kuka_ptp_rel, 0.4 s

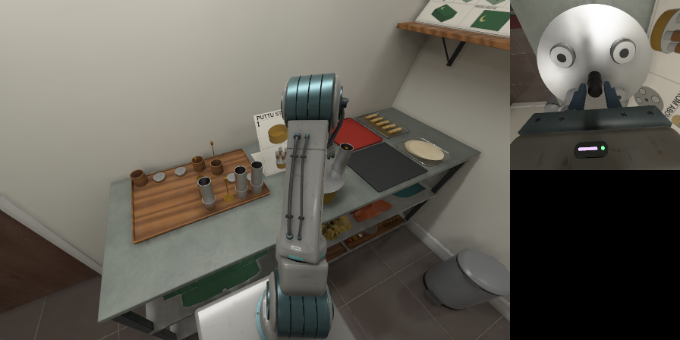R joints 24 34 -21 97 6 43 42, 468 -379 967, 1 -18 -98, 100 4 0, 33. Torso joints 530. Base. Head -23 44. Camera -1 118 1545, 66 -28 -70, -39 -92 0

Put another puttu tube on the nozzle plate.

PTP_REL {A1 -0.12, A2 -0.58, A3 -0.18, A4 -0.32, A5 -0.19, A6 0.87, A7 0.05}
GRIP(41.7)
